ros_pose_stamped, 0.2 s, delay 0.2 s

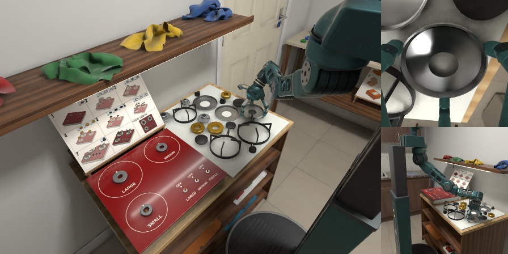R 444 -340 37, 0 0 -100, -38 -93 0, 117, tips 0 -69 153, 57 33 152, -56 33 153. Base. Camera -42 585 834, 55 -50 -67, -71 -70 -6
pose: {position: {x: 0.4436, y: -0.3399, z: 0.0368}, orientation: {x: 0.981, y: -0.192, z: -0.002, w: 0.002}}
gripper: {position: 0.1169}
thumb: {thumb_x: 0.0000, thumb_y: -0.0689, thumb_z: 0.1532}
index: {index_x: 0.0572, index_y: 0.0330, index_z: 0.1524}
middle: {middle_x: -0.0565, middle_y: 0.0326, middle_z: 0.1527}
base: {forward: 0.0000, left: 0.0000, turn_left: 0.000}

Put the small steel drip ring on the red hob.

pose: {position: {x: 0.4862, y: -0.2937, z: 0.0856}, orientation: {x: 0.983, y: -0.180, z: 0.024, w: 0.008}}
gripper: {position: 0.1019}
thumb: {thumb_x: 0.0000, thumb_y: -0.0603, thumb_z: 0.1537}
index: {index_x: 0.0416, index_y: 0.0240, index_z: 0.1530}
middle: {middle_x: -0.0420, middle_y: 0.0245, middle_z: 0.1530}
base: {forward: 0.0001, left: 0.0000, turn_left: 0.000}
